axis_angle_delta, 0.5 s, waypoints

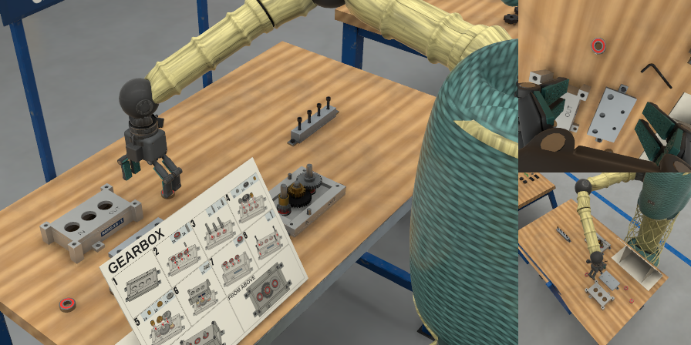R 846 -29 112, -2 0 -100, -100 7 2, 112. Base. Camera -146 1079 1242, 43 -68 -60, -85 -52 -2

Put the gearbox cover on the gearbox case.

position: 10.9 10.2 -1.9; rotation: 0.02 -0.19 -0.98 4.9
base: 0.0 0.0 0.0
